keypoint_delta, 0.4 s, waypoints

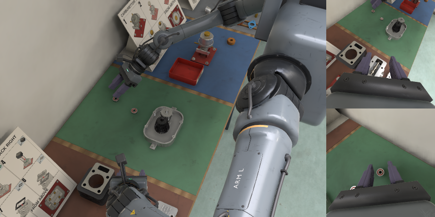R -184 1017 896, -67 66 -33, -43 1 90, 41. L -80 885 447, -1 70 71, 100 0 1, 52. Base. Camera 1068, 1 78 62, 100 -1 0

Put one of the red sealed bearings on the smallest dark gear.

R501509494499501500499500500 L500500500
